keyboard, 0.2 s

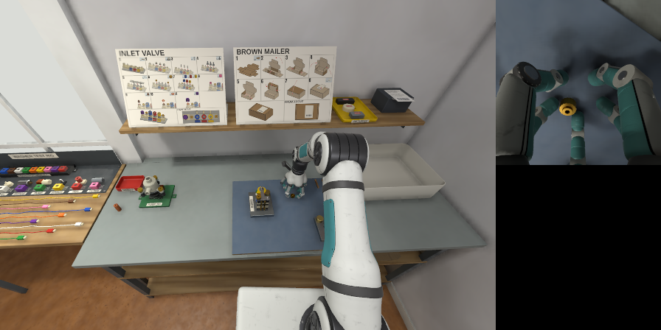R 237 829 637, 0 100 -2, 92 0 -39, 50, tips 0 -33 146, 31 -10 147, 19 26 147, -21 28 148, -33 -10 148. Base. Camera 857, 0 71 71, 100 0 0

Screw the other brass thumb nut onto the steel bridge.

> x3 ring 3 -3 2 little 4 1 1
